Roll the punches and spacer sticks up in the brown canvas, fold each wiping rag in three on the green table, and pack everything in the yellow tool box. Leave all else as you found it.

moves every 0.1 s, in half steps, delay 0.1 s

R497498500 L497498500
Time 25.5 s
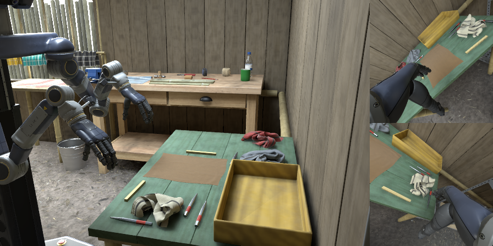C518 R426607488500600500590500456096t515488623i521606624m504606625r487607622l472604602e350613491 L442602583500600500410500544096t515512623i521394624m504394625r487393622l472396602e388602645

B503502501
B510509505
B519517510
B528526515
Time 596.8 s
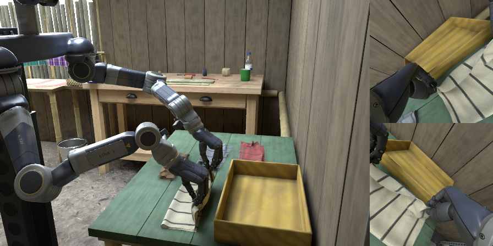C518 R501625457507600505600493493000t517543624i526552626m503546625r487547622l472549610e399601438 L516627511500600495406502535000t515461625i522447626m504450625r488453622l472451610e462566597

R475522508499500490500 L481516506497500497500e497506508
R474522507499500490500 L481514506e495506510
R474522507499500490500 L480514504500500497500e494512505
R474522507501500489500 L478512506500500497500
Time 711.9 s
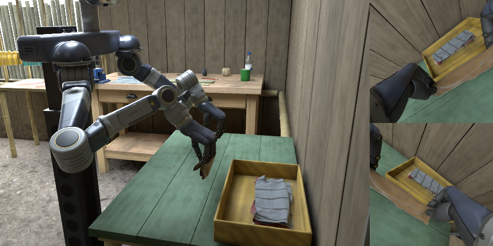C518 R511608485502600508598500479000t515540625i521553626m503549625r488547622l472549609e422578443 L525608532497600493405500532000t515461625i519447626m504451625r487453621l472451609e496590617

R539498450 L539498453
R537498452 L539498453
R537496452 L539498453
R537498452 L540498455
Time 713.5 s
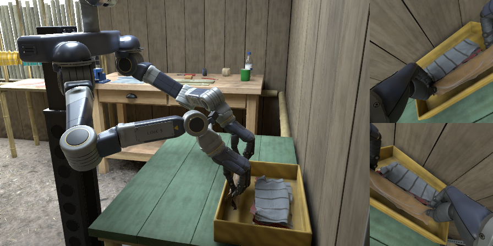C518 R531621461502600508598500479000t515540625i521553626m503549625r488547622l472549609e428579445 L544620508497600492405500532000t515461625i519447626m504451625r487453621l472451609e499582597

R498520501e501502502 L500520503
R498514501 L497516503
R498506501 L498510504
R497502503
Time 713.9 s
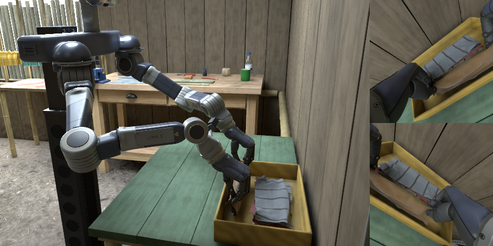C518 R531625461502600508598500479000t515540625i521553626m503549625r488547622l472549609e427580446 L544625508497600492405500532000t515461625i519447626m504451625r487453621l472451609e498585597

hold
hold
hold
hold
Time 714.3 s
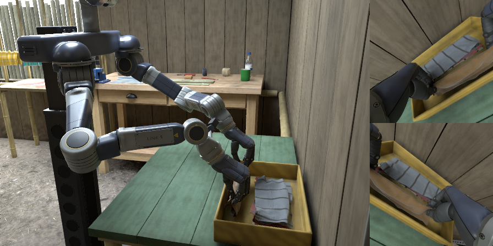C518 R531626461502600508598500479000t515540625i521553626m503549625r488547622l472549609e427581446 L544625508498600492405500532000t515461625i519447626m504451625r487453621l472451609e498585597

hold
L497498503
R498498501 L497500503
R498504501 L497504503
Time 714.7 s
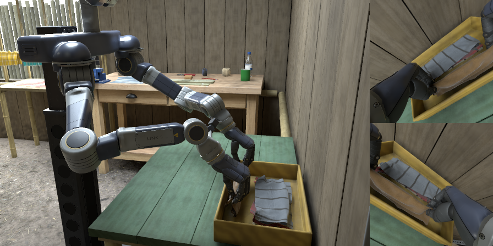C518 R531626461502600508598500479000t515540625i521553626m503549625r488547622l472549609e427581446 L544626508498600492405500532000t515461625i519447626m504451625r487453621l472451609e498585597

R497510503 L498510504
R497512503 L498514504
R497514503 L498516504
R500516503 L498516501
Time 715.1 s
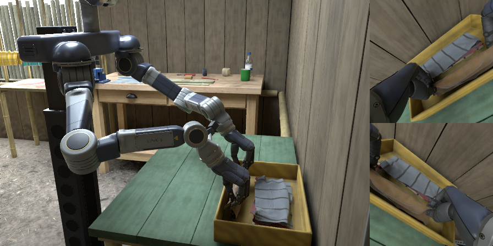C518 R531628461502600508598500479000t515540625i521553626m503549625r488547622l472549609e427582447 L544628509497600492405500532000t515461625i519447626m504451625r487453621l472451609e497586597

R501516502 L500514500
R501516502 L503514500500500497500
R504514502499500498500 L505514503
R506512500 L504512502499500498500
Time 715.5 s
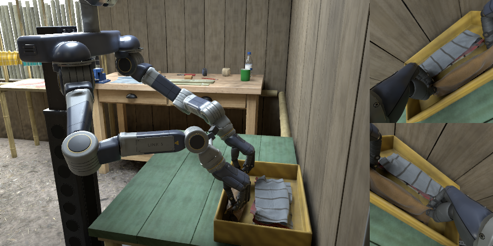C518 R532632461502600508598500479000t515540625i521553626m503549625r488547622l472549609e427584448 L545632508499600493405501532000t515461625i519447626m504451625r487453621l472451609e496587596

R506512500499500496500 L506512500499500498500
R506512500 L507512499499498496500
R507512499 L507512499
R508510501499502496500 L506512500497500497500
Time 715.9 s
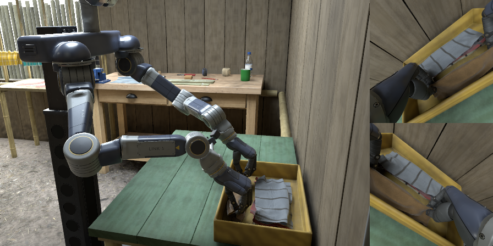C518 R533635460504600507598498479000t515540625i521553626m503549625r488547622l472549609e427585449 L547635508501600492405503531000t515461625i519447626m504451625r487453621l472451609e496588596

R508510501 L508512501497500497500
R507510499499500496500 L508510501499500496500e503496497
R507510499 L507508499
R506510500499500498500 L507508502
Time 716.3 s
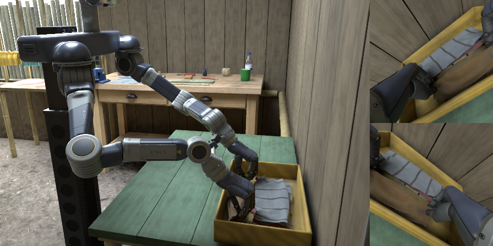C518 R536638460507600507597495478000t515540625i521553626m503549625r488547622l472549609e428587450 L549638507503600491405506531000t515461625i519447626m504451625r487453621l472451609e496588595

R506508500499500498500 L504508499499500498500
R504506502 L504508502
R503504500500500497500 L503506503500500497500
R501502502 L501502502
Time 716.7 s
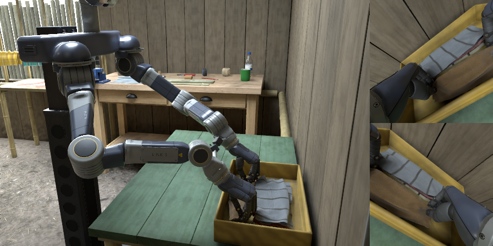C518 R537640459508599507597494478000t515540625i521553626m503549625r488547622l472549609e429588451 L550640507503599491405506531000t515461625i519447626m504451625r487453621l472451609e495588595

hold
hold
R498500501 L500500503
hold
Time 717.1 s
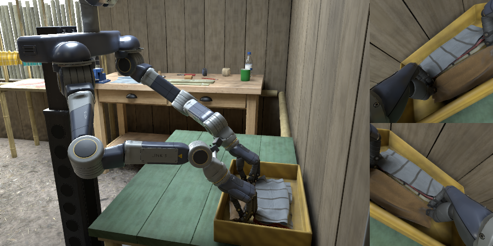C518 R537640459509599507597493478000t515540625i521553626m503549625r488547622l472549609e429588451 L550640507504599491405507531000t515461625i519447626m504451625r487453621l472451609e495588595

R500500503
hold
hold
hold
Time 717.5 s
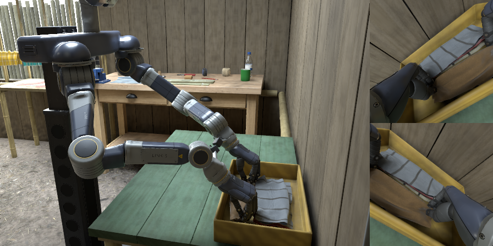C518 R537640459509599507597493478000t515540625i521553626m503549625r488547622l472549609e429588451 L550640507504599491405507531000t515461625i519447626m504451625r487453621l472451609e495588595

Rt503527488i498482493m502495497r499502500l500501500 Lt503473488i501516493m501505497r500498500l500499500
Rt501512494i499495497m501504499r499507500l499507501 Lt501488495i502505497m500496499r500492501l498492501
Rt499494499i499509500m501514501r499517500l499518501 Lt500505499i502491500m500486501r499485501l499485500
Rt499487500i497515500m500514500r500514500l500514500 Lt498512500i500490499m500488500r500481501l500483500
Rt500484501i498517500m500514500r501508499l501512499 Lt498515500i500487499m500486500r500487500
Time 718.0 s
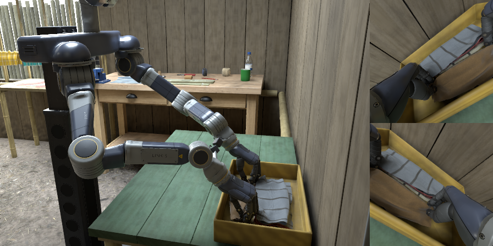C518 R537641459509599507597493478000t515541623i522554626m504555625r487554622l471557610e429588451 L550640507504599491405507531000t516460624i521445626m504446625r487446622l471443610e495588595

Rt500490501i499508499m500507500r501506500 Lt499510501i500492500m500493500r501494499
Rm500502500 Lt500503500i500496500l501498500
Ri500498499
Rt500501500i500499500 Li500501500
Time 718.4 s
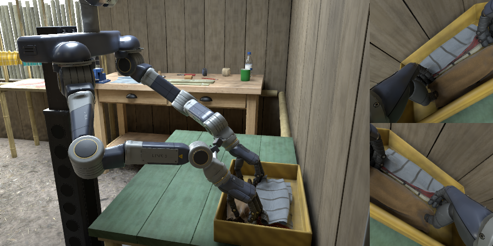C518 R537641459509599507597493478026t515527624i521567625m504567625r488565621l472568609e429588451 L550640507504599491405507531025t515474624i521433625m504433625r488433622l472432610e495588595

R497498503t500501500 L497498503
R495498504
R495498504498500501500 L495498504
R495498504 L494498502498500501500
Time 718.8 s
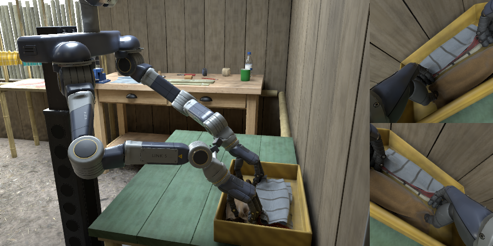C518 R537641459509599507597493478024t515527624i521567625m504566625r488566622l472569609e429588451 L550640507504599491405507531024t515473624i521434625m504433625r488433621l472431610e495588595

L494498502500500503500
R494496502501500502500 L495496504
R494496502e506490495 L495494504501500502500
R494494502500500503500 L495494504
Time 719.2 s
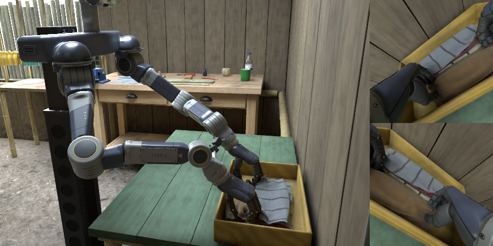C518 R536640460508599507597494478024t515527624i521567625m504566625r488566622l472569609e429588451 L549640507503600491405506531024t515473624i521434625m504433625r488433621l472431610e495589595

R495492504500500503500 L494494502500500503500
R495490504501500504500 L495492504
R497486503 L497486503500500503500
R497482503 L498482501
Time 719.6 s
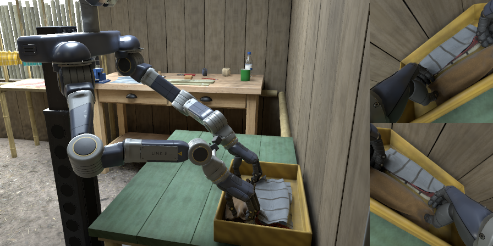C518 R536639460505600507597497478024t515527624i521567625m504566625r488566622l472569609e429586450 L549639507501600491405504531024t515473624i521434625m504433625r488433621l472431610e495588595

R497480503500500503500 L497480503501500502500
R498474501 L497476503501500502500
R497468503 L497470503
R495464504 L495464504500500503500
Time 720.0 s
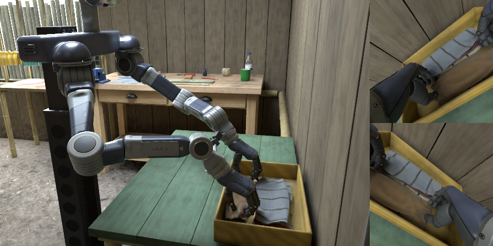C518 R535634460504600507598498478024t515527624i521567625m504566625r488566622l472569609e430584449 L548634507500600492405502531024t515473624i521434625m504433625r488433621l472431610e497586595

R494458502501500502500 L494456502
R494454502 L494452502501502502500
R493452504500500503500e505474488 L491454505e513478499
R488452505e504472486 L488452505501500502500
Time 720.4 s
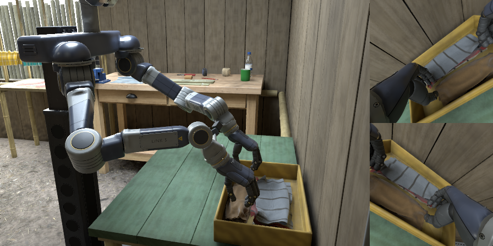C518 R534627460503600508598499478024t515527624i521567625m504566625r488566622l472569609e430581447 L547626507498600492405501532024t515473624i521434625m504433625r488433621l472431610e498584595

R482450507 L484452506
R482452507 L482454507
R484458506 L482460507
R487472506 L488470505
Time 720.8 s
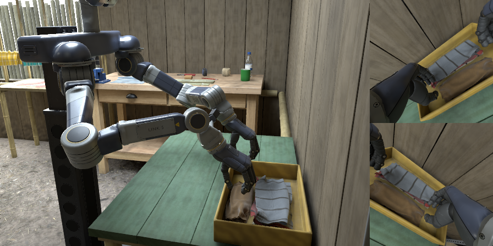C518 R532616461502600508598500478024t515527624i521567625m504566625r488566622l472569609e429577444 L545616508498600493405500532024t515473624i521434625m504433625r488433621l472431610e500581596

R493484504 L493484504
L497494503
hold
hold
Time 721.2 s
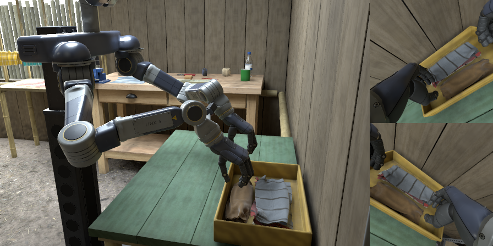C518 R530613461502600508598500478024t515527624i521567625m504566625r488566622l472569609e428575444 L543612509498600493405500532024t515473624i521434625m504433625r488433621l472431610e501580596

L497498503
hold
hold
hold
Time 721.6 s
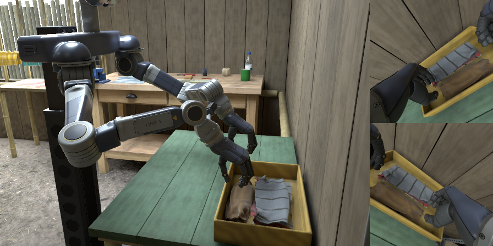C518 R530613461502600508598500478024t515527624i521567625m504566625r488566622l472569609e428575444 L543612509498600493405500532024t515473624i521434625m504433625r488433621l472431610e501580596

R498496504 L498498504
hold
hold
hold
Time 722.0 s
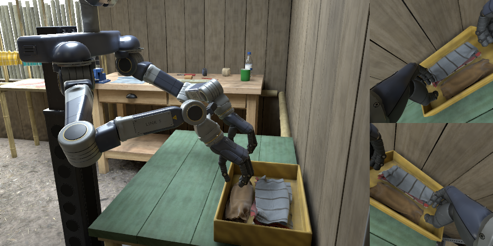C518 R530612462502600508598500478024t515527624i521567625m504566625r488566622l472569609e428575444 L543612509498600493405500532024t515473624i521434625m504433625r488433621l472431610e501580596

Rt500496500i500504500m500504500r500505500l500505500 L498498504t500505500i500495500m500496500r500495500l500495500
R497496503t500487500i500513500m500513500r500511500l500513500 L495496507t500513500i500487500m500487500r500489500l500487500
R491494505t500479500i500520500m500516501r500518500l499520500 L489492515t500521500i500479500m500481500r500482500l499479499
R485490510t500475500i500525500m500521501r500523500l500520498 L484488524t500525500i500475500m500476500r500476500l500478497
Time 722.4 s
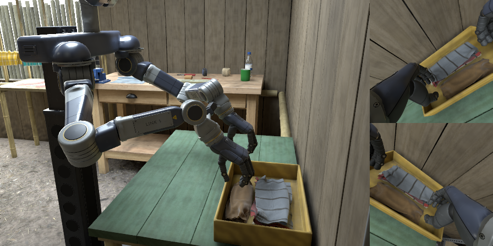C518 R530612462502600508598500478040t515520625i521575625m504574625r488574622l472578610e428575443 L542612510498600493405500532041t515481624i521425626m504425626r488426622l472422610e501581598

R479486516t501477500i500524500m500526500r500523501l501519494 L479482534t500523500i500475499m500477500r500477501l500480494
R475480520t500481498i500516499m500523499r500522500l501515493 L475478538t501517499m500480499r500482500l501487494
R470478521t500488498r500514499e486492493 L472476541t500512498l500491495e502502533
R469478522i500504499e485490492 L472476541t500506499i500496499m500494500r500493499
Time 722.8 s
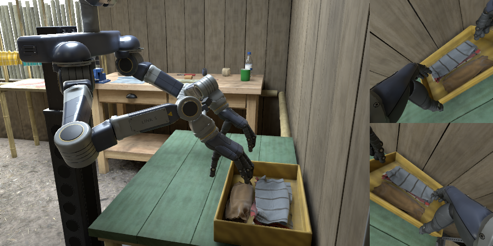C518 R525609465502600508598500478096t515492624i521602625m504603625r488603623l473600605e425575442 L538608517498600493405500532095t515508624i521397625m504397625r488399622l473399604e501582604

R469478522 L472476541m500498500l499496498
R467478523 L470480542
R467478523 L473480545
R467480523 L474484549
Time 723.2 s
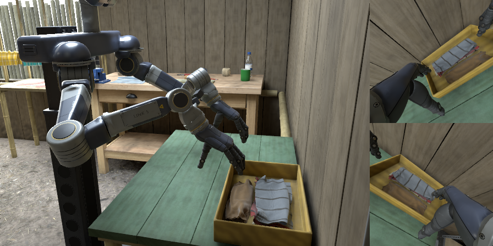C518 R519604469502600508598500478096t515488623i521604625m504606625r488607621l472604603e421574441 L532603525498600493405501532096t515512623i521394624m504394625r488394621l472396602e500584611

R466484527498500501500 L475488554503498500500
R465486530 L478490557
R464488532498502501500e492494497 L478490557503498500500e493506541
R462488533497502500500 L476490558503498500500
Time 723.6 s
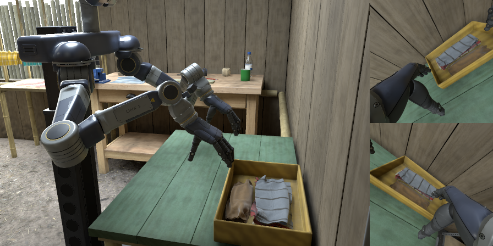C518 R512602474502600507598500478096t515488623i521604625m504606625r488607621l472604603e419574441 L528601535498600494405500531096t515512623i521394624m504394625r488394621l472395602e498586617

R462488533496502501500 L476490558
R461490534 L476492558503498500500
R462490533498502501500 L478492557504498499500
R462490533498502501500 L478490557
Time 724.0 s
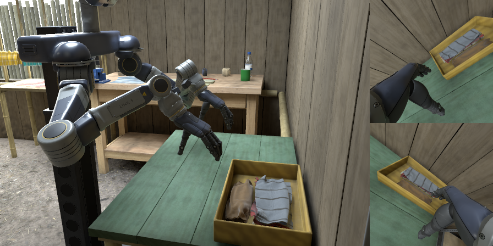C518 R504599481502600505597500476096t515488623i521604625m504606625r488607621l472604603e417574440 L523599548499600495404500529096t515512623i521394624m504394625r488394621l472395602e496588626

R462490533497502503500e505490496 L475490556503500500500e483504539
R462490533e507488496 L475492556503498500500e483504539
R462490533497500500500 L476492558e480506538
R462490533497502500500 L478490557503498500500e478508535
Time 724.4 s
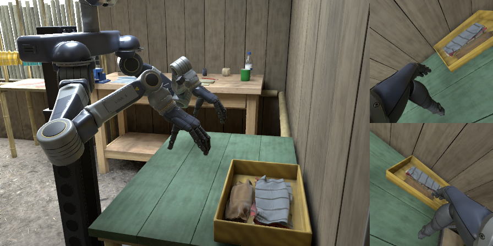C518 R496597487501600503597500475096t515488623i521604625m504606625r488607621l472604603e417572440 L518597560500600497404500529096t515512623i521394624m504394625r488394621l472395602e492590634

R464490532496502501500 L478490557e479498540
R467490529 L478492554504498499500e484484551
R474492522 L480492547e488472556
R482494516498502501500 L485492537e491468550
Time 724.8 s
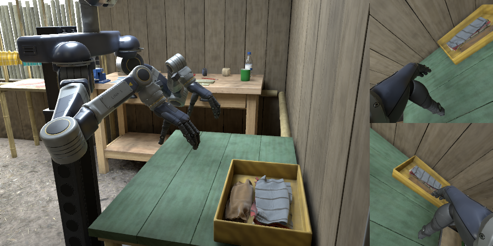C518 R489595494501600501597499474096t515488623i521604625m504606625r488607621l472604603e420571440 L513596572500600499404500527096t515512623i521394624m504394625r488394621l472395602e487590644

R489498509 L490496522e496476535
R495498504 L495498510e500482518
R497498503 Le501490507
hold
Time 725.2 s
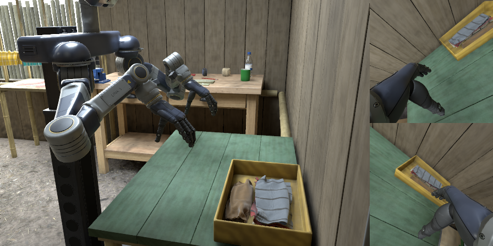C518 R487595496500600500596500473096t515488623i521604625m504606625r488607621l472604603e422570440 L511595577500600500404500527096t515512623i521394624m504394625r488394621l472395602e486584652

hold
L497500503
hold
hold
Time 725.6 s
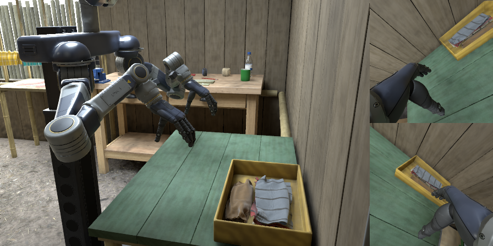C518 R486595496500600500596500473096t515488623i521604625m504606625r488607621l472604603e422570440 L511595577500600500404500527096t515512623i521394624m504394625r488394621l472395602e485584652

hold
R499500498 L499498498
hold
hold
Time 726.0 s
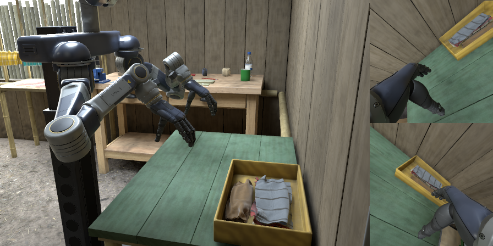C518 R486595496500600500596500473096t515488623i521604625m504606625r488607621l472604603e422570440 L511595577500600500404500527096t515512623i521394624m504394625r488394621l472395602e486584652

hold
hold
hold
hold
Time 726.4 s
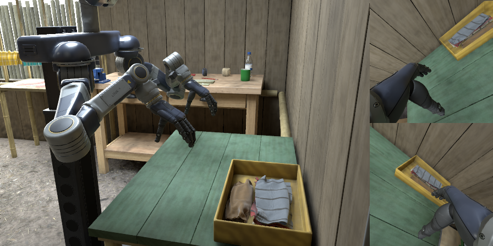C518 R486595496500600500596500473096t515488623i521604625m504606625r488607621l472604603e422570440 L511595577500600500404500527096t515512623i521394624m504394625r488394621l472395602e486584652

hold
hold
hold
hold
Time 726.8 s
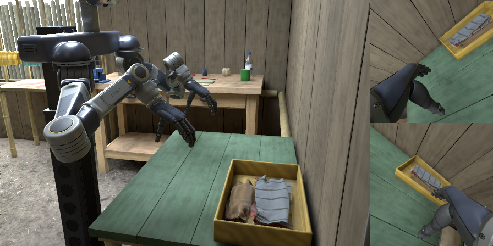C518 R486595496500600500596500473096t515488623i521604625m504606625r488607621l472604603e422570440 L511595577500600500404500527096t515512623i521394624m504394625r488394621l472395602e486584652

hold
hold
hold
hold
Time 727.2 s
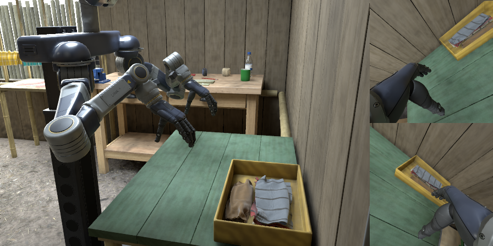C518 R486595496500600500596500473096t515488623i521604625m504606625r488607621l472604603e422570440 L511595577500600500404500527096t515512623i521394624m504394625r488394621l472395602e486584652

hold
hold
hold
hold
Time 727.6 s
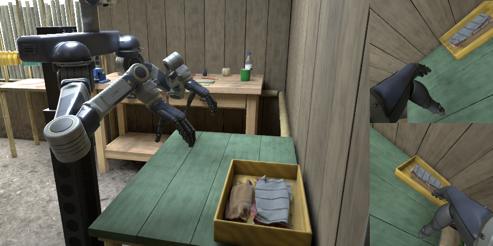C518 R486595496500600500596500473096t515488623i521604625m504606625r488607621l472604603e422570440 L511595577500600500404500527096t515512623i521394624m504394625r488394621l472395602e486584652

hold
hold
hold
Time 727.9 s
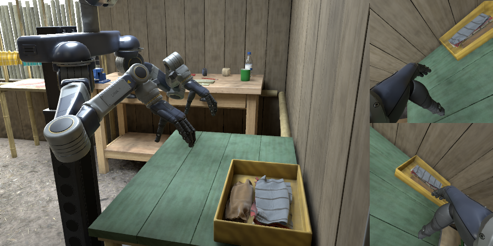C518 R486595496500600500596500473096t515488623i521604625m504606625r488607621l472604603e422570440 L511595577500600500404500527096t515512623i521394624m504394625r488394621l472395602e486584652

hold
hold
hold
hold
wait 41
done
